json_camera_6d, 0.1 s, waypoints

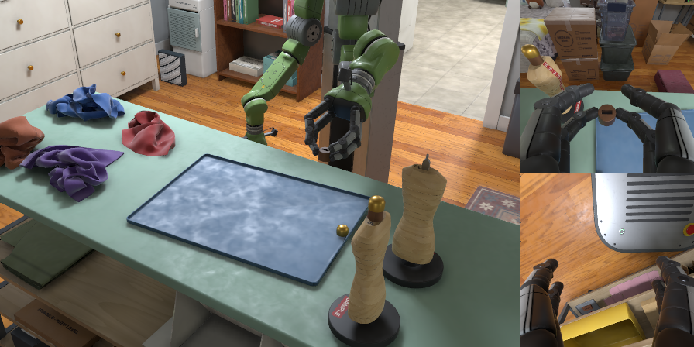R -17 -23 2172, 1 85 52, 50 45 -74, 126, tips 18 -74 147, 18 74 147, -18 74 147, -18 -74 147. L 124 -51 1165, -48 81 -35, -83 -29 47, 35, tips 18 26 147, 18 -26 147, -18 -19 145, -18 19 145. Base. Camera 1627, -1 -85 -52
{"right": {"position": [-0.017, -0.023, 2.172], "rotation": [0.864, -0.272, 0.424, 0.503, 0.448, -0.739], "gripper": 0.126, "thumb": [0.018, -0.074, 0.147], "index": [0.018, 0.074, 0.147], "middle": [-0.018, 0.074, 0.147], "ring": [-0.018, -0.074, 0.147]}, "left": {"position": [0.124, -0.051, 1.165], "rotation": [-0.278, -0.518, -0.809, -0.834, -0.287, 0.471], "gripper": 0.035, "thumb": [0.018, 0.026, 0.147], "index": [0.018, -0.026, 0.147], "middle": [-0.018, -0.019, 0.145], "ring": [-0.018, 0.019, 0.145]}, "base": [0.000, 0.000, 0.000]}

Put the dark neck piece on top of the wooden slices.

{"right": {"position": [-0.017, -0.023, 2.172], "rotation": [0.864, -0.271, 0.424, 0.503, 0.447, -0.739], "gripper": 0.126, "thumb": [0.018, -0.074, 0.147], "index": [0.018, 0.074, 0.147], "middle": [-0.018, 0.074, 0.147], "ring": [-0.018, -0.074, 0.147]}, "left": {"position": [0.190, -0.062, 1.135], "rotation": [-0.268, -0.514, -0.815, -0.853, -0.267, 0.449], "gripper": 0.036, "thumb": [0.018, 0.025, 0.147], "index": [0.018, -0.026, 0.147], "middle": [-0.018, -0.009, 0.142], "ring": [-0.018, 0.009, 0.142]}, "base": [0.000, 0.000, 0.000]}
